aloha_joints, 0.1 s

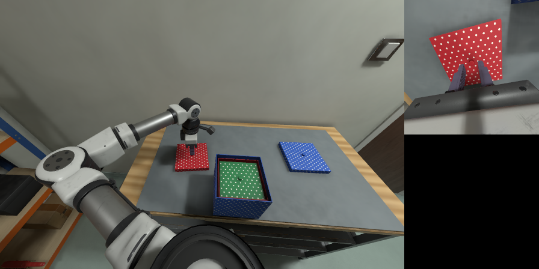R joints -68 94 89 113 86 90 37, 684 87 72, -1 0 -100, -99 -13 1, 28. Torso joints 612. Base. Camera 252 6 587, 72 6 -69, 8 -100 0
[-1.181, 1.643, 1.556, 1.978, 1.496, 1.563, 0.641, 0.26, 0.612, 0.000, 0.000, 0.000]

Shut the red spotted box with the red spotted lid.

[-1.183, 1.637, 1.566, 1.979, 1.506, 1.556, 0.643, 0.26, 0.611, 0.000, 0.000, 0.000]
